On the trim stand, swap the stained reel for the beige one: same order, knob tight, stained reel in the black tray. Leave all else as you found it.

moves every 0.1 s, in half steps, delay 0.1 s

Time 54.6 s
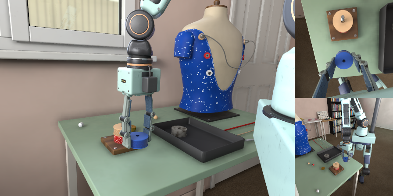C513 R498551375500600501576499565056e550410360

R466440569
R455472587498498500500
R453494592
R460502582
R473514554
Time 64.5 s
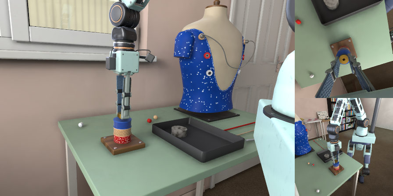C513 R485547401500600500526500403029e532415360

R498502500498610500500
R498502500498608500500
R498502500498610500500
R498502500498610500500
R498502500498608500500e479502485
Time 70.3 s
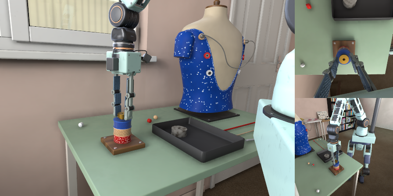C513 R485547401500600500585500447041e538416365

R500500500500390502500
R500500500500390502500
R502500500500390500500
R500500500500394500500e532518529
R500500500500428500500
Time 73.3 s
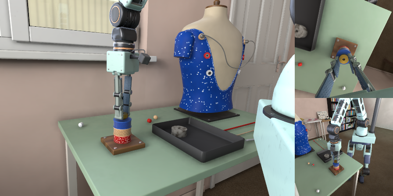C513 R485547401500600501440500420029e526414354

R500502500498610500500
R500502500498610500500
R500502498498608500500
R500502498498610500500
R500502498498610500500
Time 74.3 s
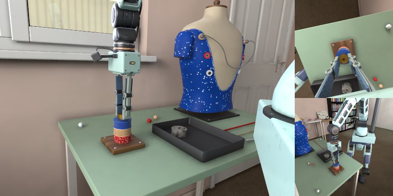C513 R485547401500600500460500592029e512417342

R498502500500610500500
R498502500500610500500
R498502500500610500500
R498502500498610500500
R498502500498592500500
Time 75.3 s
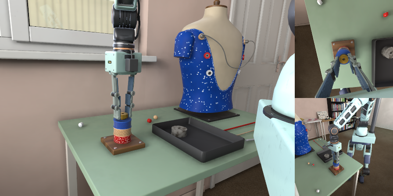C513 R485547400500600500576500565029e502422334

R498502500500498500512
hold
hold
hold
R500500500500482500500
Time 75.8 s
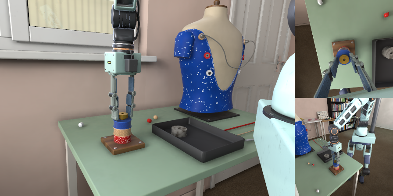C513 R485547400500600500576500565041e502422334

R500500500500440500500
R502498502500404500500
R502498502500392500500
R500500500500392500500
R500500500500390500500
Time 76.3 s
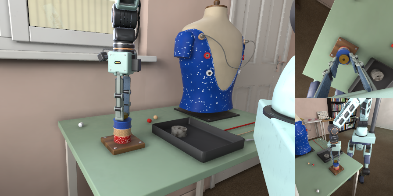C513 R485547400500600500504500600041e508418339

R500500500500388500500
R500500500500390500500
R500500500500390500500
R500500500500390500500
R500500500500392500500
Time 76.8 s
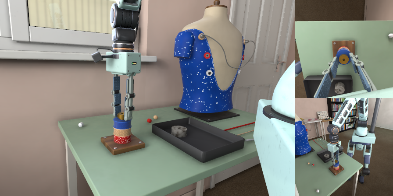C513 R485547400500600500415500553041e516416346

R500500500500390502500
R502500500500390500500
R502500500500390500500
R500500500500390500500
R500500500500390500500
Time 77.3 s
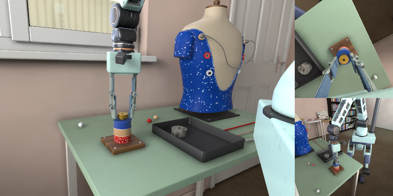C513 R485547400500600500412500452041e523414352

R500500500500392500500
R500500500500392500500
R500500500500390500500
R500500500500392500500
R500500500500390500500e531502527
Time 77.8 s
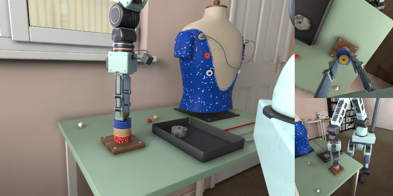C513 R485547400500600500497500400041e530415358

R500500500500392500500
R502500500500390500500
R502500500500390500500
R500500500500390502500
R500500500500390502500
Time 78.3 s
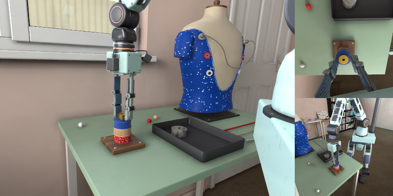C513 R485547400500600500585500447041e538416365

R500500500500390500500
R500500500500390500500
R500500500500390500500
R502500500500392500500
R500500500500408502500
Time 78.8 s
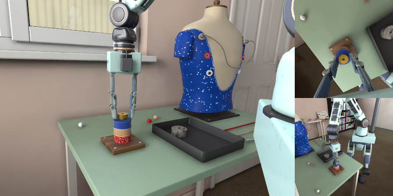C513 R485547400500600500588500547041e545420372

R500502500500450502500
hold
hold
hold
R500498500500500500460
hold
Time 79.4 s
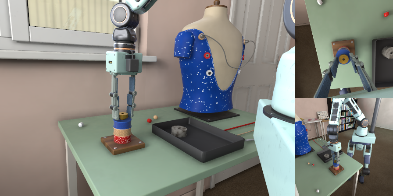C513 R485547400499600500576500566041e547421373

R500500500
hold
hold
hold
R500500500500518500500
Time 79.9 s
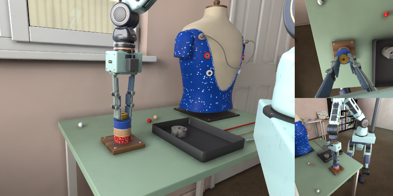C513 R485547400499600500575501566029e547421373

R500502500500560498500
R500502500500596498500
R500502500500608500500
R500502500500610500500
R502502500500610498500
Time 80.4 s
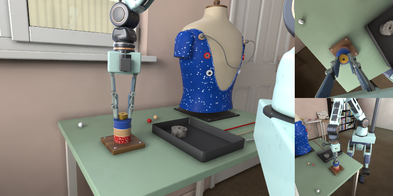C513 R485547400499600500600501499029e541417367

R502502500500610498500
R502502500498610500500
R502502500498608500500
R502502500498608498500
R502502500500612498500
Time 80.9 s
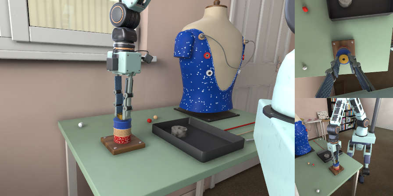C513 R485547400499600500550501413029e533415361

R502502500498612498500
R502502500498610498500
R502502500498610498500
R502502500498610498500
R502502498498610498500
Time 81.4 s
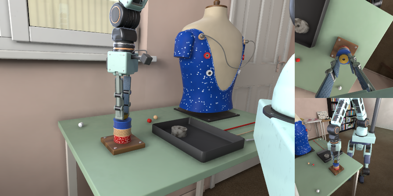C513 R485547401499600501450500414029e526414354

R502502498498610500500
R502502498498610500500
R502502498498610500500
R502502498498608500500e481504487
R502502498498610500500
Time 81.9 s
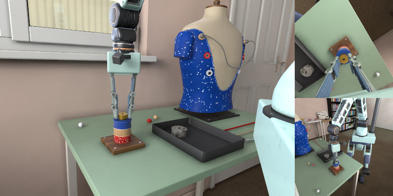C513 R485547401500600501400500501029e519415348

R502502498498610502500
R500502498498612502500
R500502498498610500500
R500502498500610500500
R500502498500610500500
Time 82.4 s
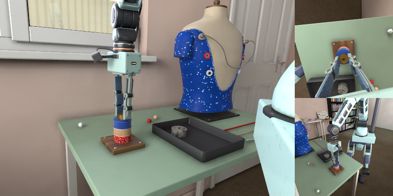C513 R485547401500600500451500587029e512417342

R500502498500608500500
R500502498500610500500
R498502500498608500500
R498502500498600500500
R498502500500588500500
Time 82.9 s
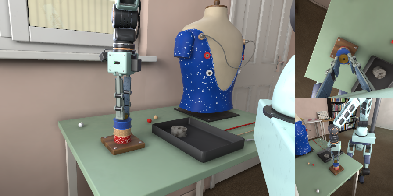C513 R486547400500600500549500587029e504420336

R498502500500572500500
R498502500500556500500
R498502500500542500500
R500502500500530500500
R500502500500516500500
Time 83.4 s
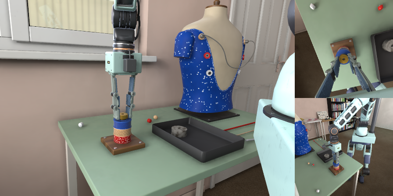C513 R485547400500600500588500548029e500423333

hold
hold
R500502500500504500531
hold
hold
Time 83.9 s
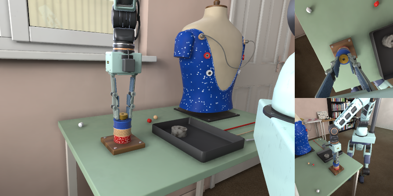C513 R485547400500600500590500544036e500423332

hold
hold
hold
R500492500
R500472500
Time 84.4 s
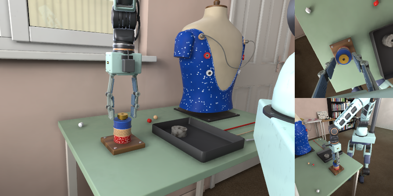C513 R485547400500600500590500543060e500423332

R502446498
R508422490
R517410481
R525416471e531466444
R527434469e516480440
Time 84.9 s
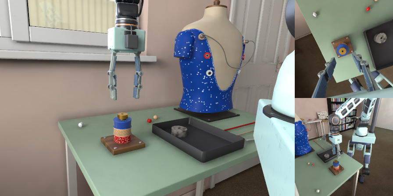C513 R489527397500600501590500543060e509413322

R520456476e511488457
R512472488e504496475
R505488495e498500488
Re497502496
hold
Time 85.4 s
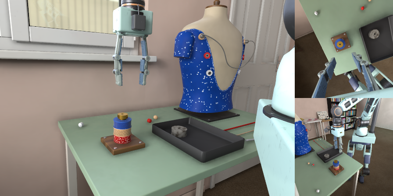C513 R492520393500600500590500543060e510412316

hold
hold
hold
hold
hold
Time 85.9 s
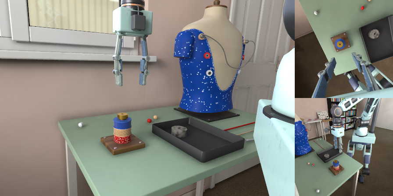C513 R492520393500600500590500543060e510412316

hold
hold
hold
hold
hold
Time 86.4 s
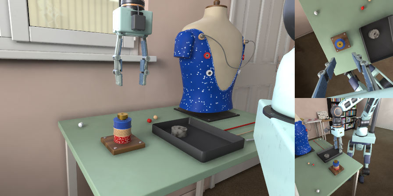C513 R492520393500600500590500543060e510412316

done
